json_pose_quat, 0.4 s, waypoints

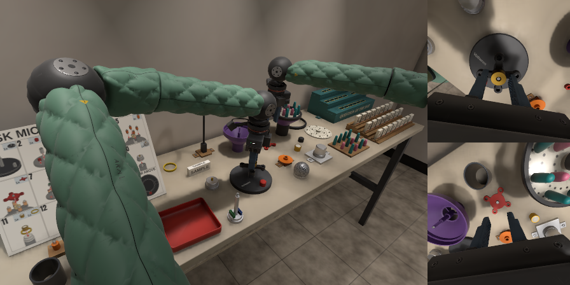R 897 -255 124, 0 0 -100, 6 -100 0, 33. L 707 -87 80, -1 0 -100, 79 -61 -1, 40. Camera 104 273 587, 80 -28 -54, -31 -95 4
{"right": {"position": [0.897, -0.255, 0.124], "rotation": [0.001, 1.000, 0.028, 0.001], "gripper": 0.033}, "left": {"position": [0.707, -0.087, 0.080], "rotation": [0.002, -0.896, -0.443, 0.003], "gripper": 0.040}}

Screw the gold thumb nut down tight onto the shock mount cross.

{"right": {"rotation": [0.001, 0.999, 0.034, 0.005]}, "left": {"position": [0.708, -0.087, 0.080], "rotation": [-0.001, -0.859, -0.512, 0.000], "gripper": 0.000}}
